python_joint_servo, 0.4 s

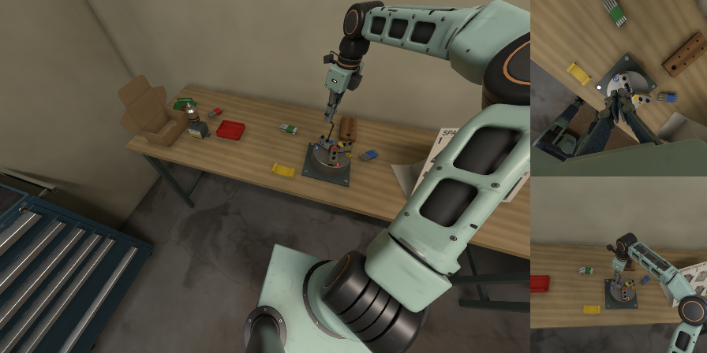R joints 26 47 64 78 -43 80 -22, 582 97 1087, 1 -1 -100, 86 -50 1, 2. Torso joints 394. Base. Camera -14 156 1517, 52 17 -84, 31 -95 0
arm.servo_j([0.460, 0.819, 1.118, 1.370, -0.743, 1.391, -0.393])
arm.gripper.move(0.002)
torso.move(0.394)
base.move(0.000, 0.000, 0.000)

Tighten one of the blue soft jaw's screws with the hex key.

arm.servo_j([0.485, 0.841, 1.129, 1.329, -0.762, 1.420, -0.433])
arm.gripper.move(0.032)
torso.move(0.393)
